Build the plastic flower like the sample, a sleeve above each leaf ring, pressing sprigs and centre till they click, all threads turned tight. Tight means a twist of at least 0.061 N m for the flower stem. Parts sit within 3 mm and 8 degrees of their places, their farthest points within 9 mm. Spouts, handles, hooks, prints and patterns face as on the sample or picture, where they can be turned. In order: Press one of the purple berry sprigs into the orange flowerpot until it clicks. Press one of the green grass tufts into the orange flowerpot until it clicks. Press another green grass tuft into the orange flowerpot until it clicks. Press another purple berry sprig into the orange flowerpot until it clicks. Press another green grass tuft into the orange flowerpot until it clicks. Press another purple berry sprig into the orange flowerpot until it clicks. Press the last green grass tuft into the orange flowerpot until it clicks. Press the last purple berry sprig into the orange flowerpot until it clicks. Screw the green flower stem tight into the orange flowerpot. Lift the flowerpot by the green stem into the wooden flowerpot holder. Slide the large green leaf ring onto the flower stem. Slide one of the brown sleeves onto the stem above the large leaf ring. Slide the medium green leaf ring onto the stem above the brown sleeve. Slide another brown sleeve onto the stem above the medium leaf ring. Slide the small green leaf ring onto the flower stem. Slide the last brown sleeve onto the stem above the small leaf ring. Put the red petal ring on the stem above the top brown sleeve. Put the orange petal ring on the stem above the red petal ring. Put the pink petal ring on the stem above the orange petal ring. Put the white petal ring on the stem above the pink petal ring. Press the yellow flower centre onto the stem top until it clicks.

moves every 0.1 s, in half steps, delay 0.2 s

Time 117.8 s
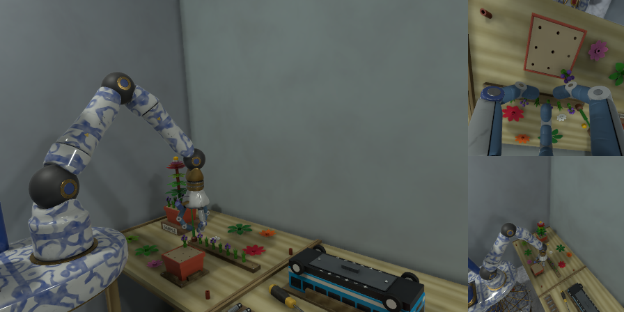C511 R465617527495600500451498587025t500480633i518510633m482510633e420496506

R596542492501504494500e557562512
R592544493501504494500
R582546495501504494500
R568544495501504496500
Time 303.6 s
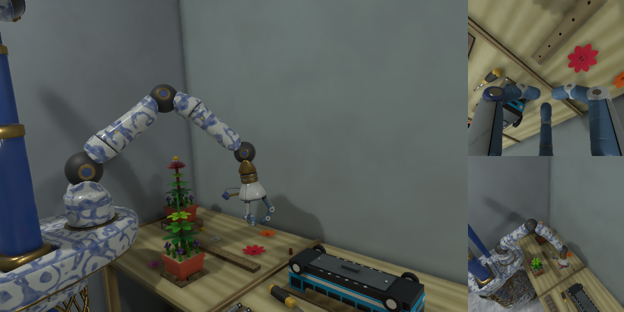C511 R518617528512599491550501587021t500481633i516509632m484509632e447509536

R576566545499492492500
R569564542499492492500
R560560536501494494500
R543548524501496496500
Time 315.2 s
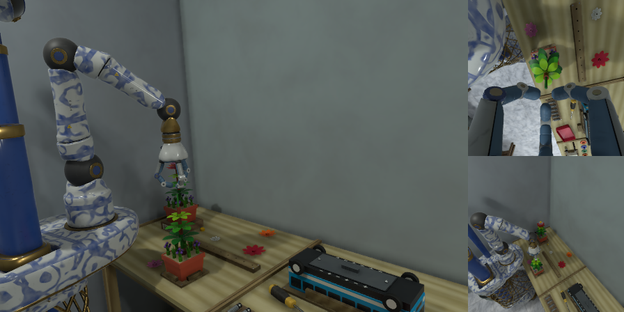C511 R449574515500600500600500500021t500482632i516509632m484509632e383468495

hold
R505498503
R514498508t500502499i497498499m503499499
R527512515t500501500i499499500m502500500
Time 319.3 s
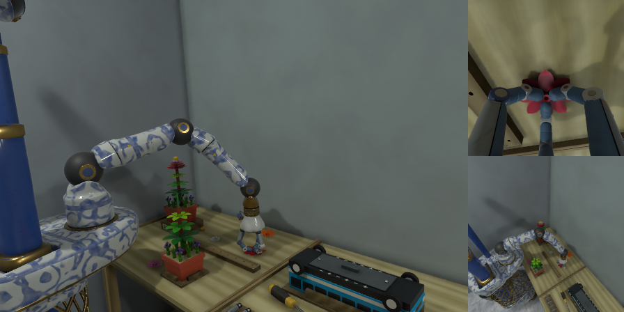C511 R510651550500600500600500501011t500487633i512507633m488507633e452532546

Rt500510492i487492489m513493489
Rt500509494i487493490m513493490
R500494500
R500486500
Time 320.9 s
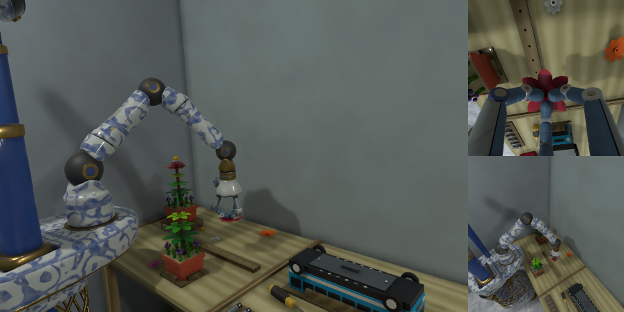C511 R487610544500600501600500509009t500487633i511506632m489507632e428492542

R438424471500494502500
R438426465498494502500
R438426461498494502500
R437428459498492502500
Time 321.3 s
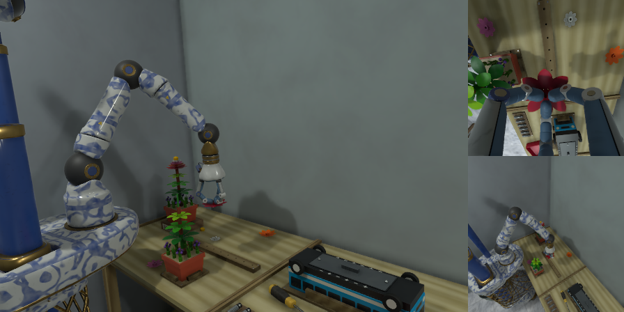C511 R474593538500600501599500513009t500487633i511506632m489507632e412478532

R438430453498492502500
R439434446498492502500
R441442444498494502500
R445452445498494502500
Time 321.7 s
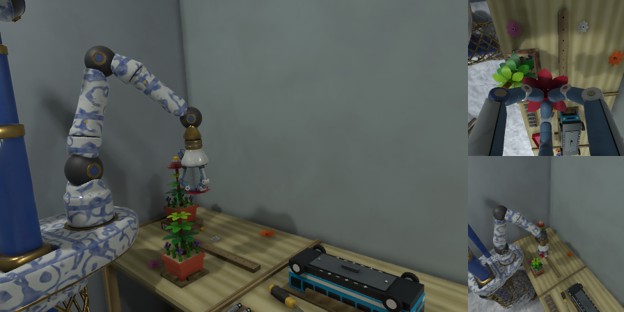C511 R461579528500600501598500519009t500487633i511506632m489507632e395469514

R454470450498494502500
R464492458498494502500
R474508470
R487518484
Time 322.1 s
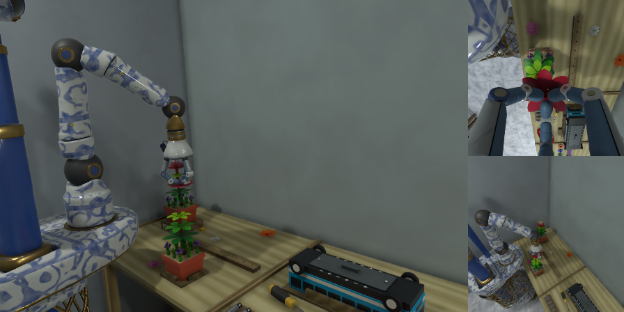C511 R450572517500600501597500524009t500487633i511506632m489507632e384468497

R497518494t500510492i488492490
R500512500
R500506500
R500502498
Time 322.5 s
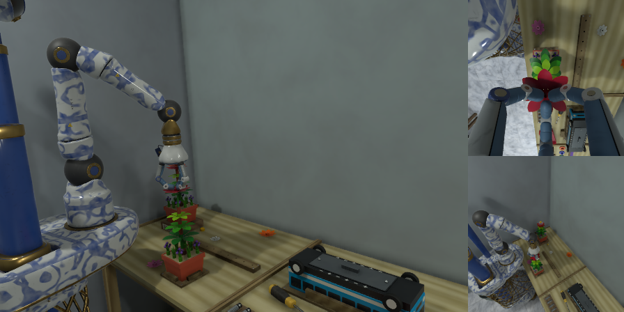C511 R449576515499600500597501524009t500488632i511506632m489507632e384468497

hold
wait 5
R502504500498504500500
R504506499496506503500
R504508499498506502500
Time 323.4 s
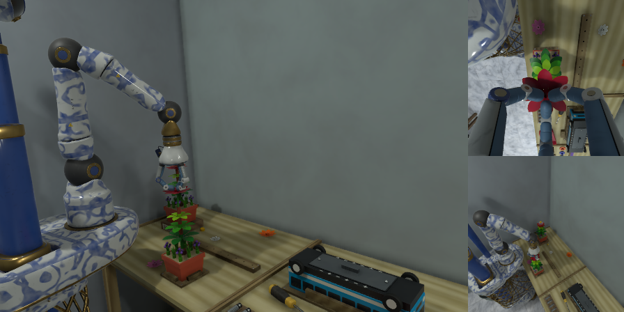C511 R449576515499600500597501524009t500487632i511506632m489507632e385468498

R502510500
R500510498
R500512500
R500510500
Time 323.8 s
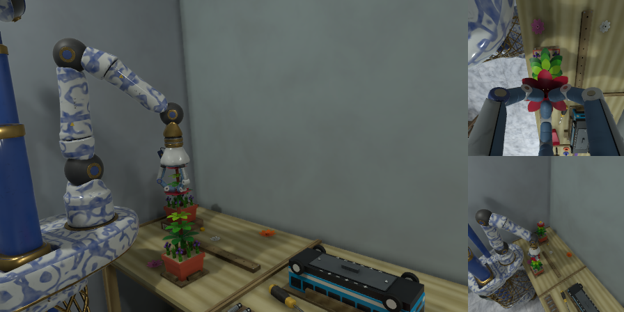C511 R449577515498600499598502520010t500488632i511506632m489507632e386468500

Rt500509495m510493492
Rt500507497i491491493m506496496
hold
R500504500
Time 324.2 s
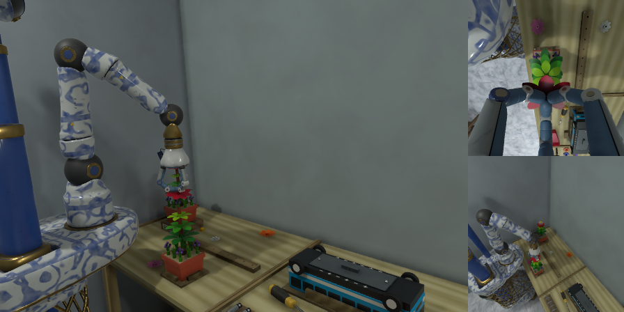C511 R449578515498600499598502520002t500490629i508506630m495503627e387468500

R500496498
R500486498
R500482498t500508496i489494493m508495494
R500484500
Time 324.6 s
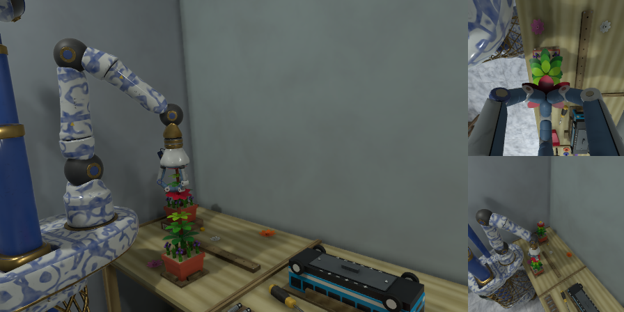C511 R449577515498600499598502520000t500492629i507502629m495503629e386468499

R500490502t500501503i499501503m501500504
Rt500502503i498500503m501499503
R500498500t500503502i497499502m502499502
Rt500503498i497499498m502498498
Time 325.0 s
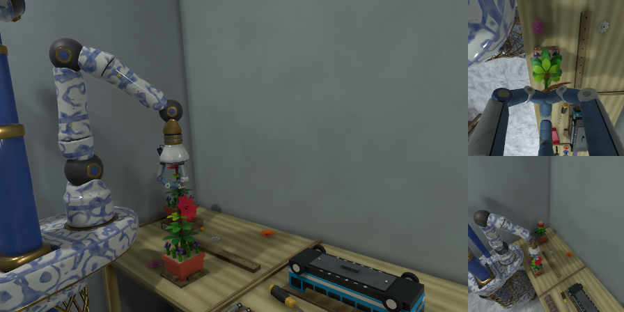C511 R449575515498600499598502520000t500492632i507503632m494504631e385468498

Rt500508494i490495492m509494493
Rt500504497i495498496m504497497
hold
Ri496498498
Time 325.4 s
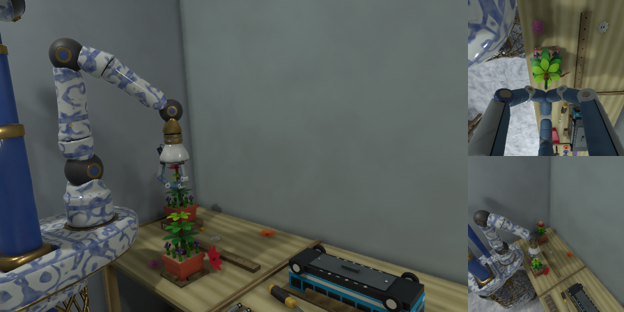C511 R449575515498600499598502520000t500493633i506503633m494503632e384468498

Rt500503498
hold
hold
hold
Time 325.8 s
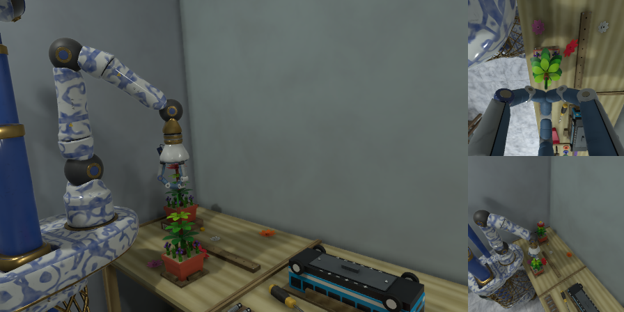C511 R449575515498600499598502520000t500492634i507504633m494504633e385468498

Rm503497498
Ri497498498
Ri497498497
hold
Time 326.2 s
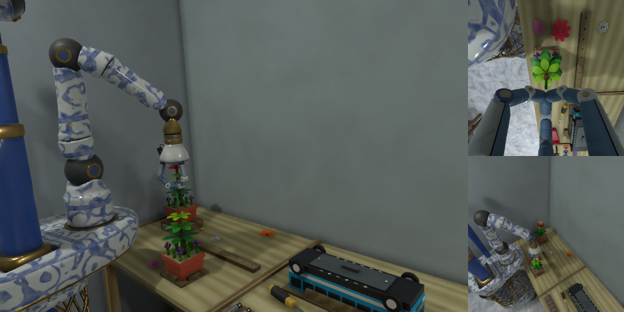C511 R449575515498600499598502520000t500492634i507504633m494503633e385468498

hold
Rt500503498m503498498
Rt500502498
hold
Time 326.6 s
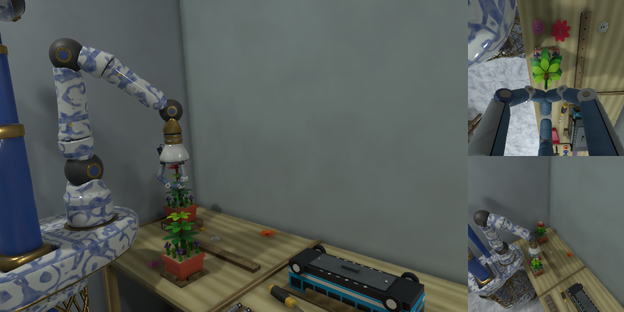C511 R449575515498600499598502520000t500492634i507503633m494503633e385468498

hold
hold
hold
Rm502498498
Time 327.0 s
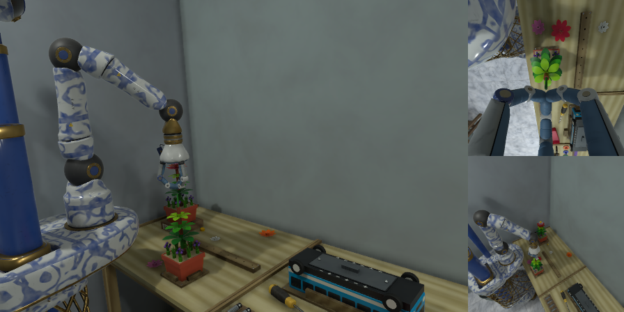C511 R449575515498600499598502520000t500492633i507503633m494503633e385468498

hold
hold
hold
hold
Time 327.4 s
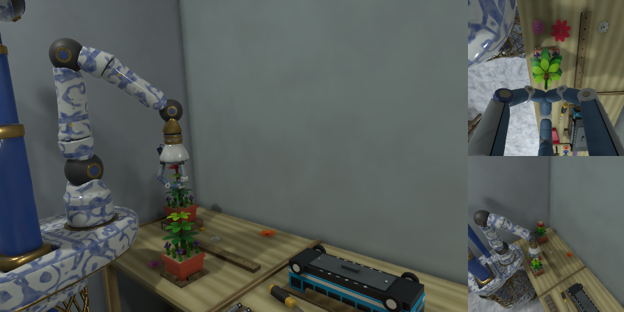C511 R449575515498600499598502520000t500492633i507503633m494503632e385468498

hold
hold
hold
hold
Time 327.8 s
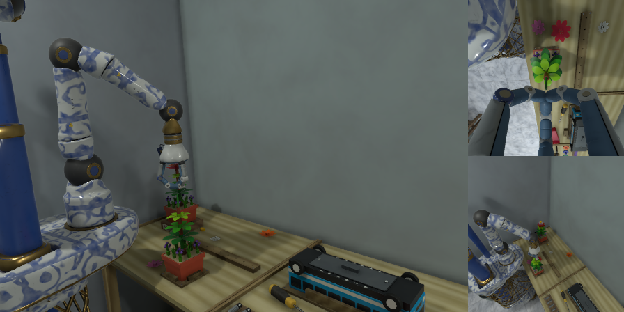C511 R449575515498600499598502520000t500492633i507503633m494503632e385468498

Rt500502498m502499498
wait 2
R503500504t500501498i498499498m501499498
R506502511t500496499i503502499m496502500
R513514524t500491500i508504500m491505501
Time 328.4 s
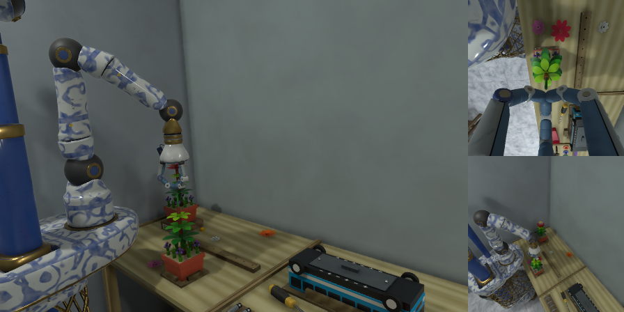C511 R449575515498600499598502520000t500492633i507503632m494504632e385468498

R518532541500498500500t500491500i509505500m491506501
R523552555
R522566563502496498500i503502501m497502500
R514576564
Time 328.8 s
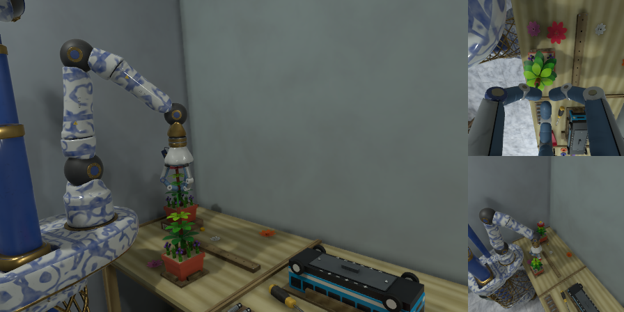C511 R453581523497600499598503521018t500483632i515508632m485509632e392468509

R502584563502496498500
R488590557t500501500i499500500m501499500
R477594551502498498500
R466592545502498498500
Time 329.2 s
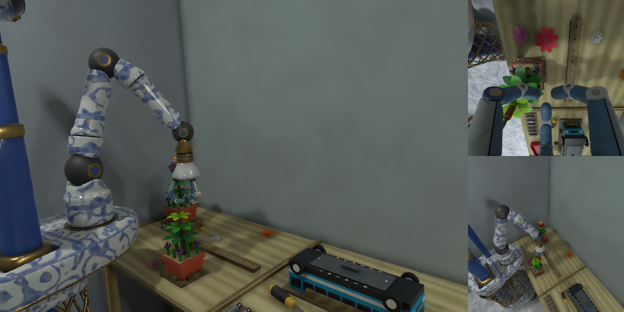C511 R453599536498600499597502524020t500482632i516508633m484509632e403474527

R459594540502498498500
R457594532502498498500
R460594526502498500500
R465594521502498500500
